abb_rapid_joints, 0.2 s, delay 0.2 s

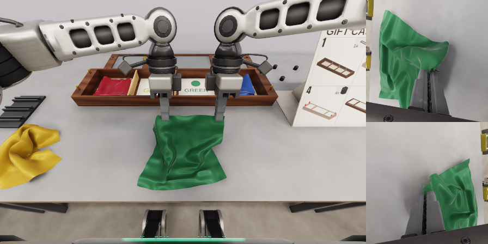R joints 109 27 -115 97 124 -82 -31, 378 -101 100, -35 0 -94, -94 0 35, 2. L joints 89 21 -89 91 109 -97 -19, 378 49 99, -36 0 -93, 93 0 -36, 2. Torso joints 323. Base. Head 0 52. Camera 115 0 409, 61 0 -79, 0 -100 0
T_ROB_R: MoveAbsJ [108.8,26.9,-115.1,96.6,124.3,-82.2,-30.7], vmax, fine, tool0;
T_ROB_R: g_MoveTo 2.0;
T_ROB_L: MoveAbsJ [89.2,21.4,-89.4,91.3,108.9,-97.4,-18.7], vmax, fine, tool0;
T_ROB_L: g_MoveTo 2.0;
Set_torso [322.9];
Set_base [0.0,0.0,0.0];
Set_head [0.0,52.1];

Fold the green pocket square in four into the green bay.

T_ROB_R: MoveAbsJ [103.8,23.4,-116.7,86.9,121.8,-81.4,-36.6], vmax, fine, tool0;
T_ROB_R: g_MoveTo 1.5;
T_ROB_L: MoveAbsJ [86.1,18.0,-91.2,81.2,104.7,-96.2,-26.0], vmax, fine, tool0;
T_ROB_L: g_MoveTo 1.6;
Set_base [-0.1,0.0,0.0];
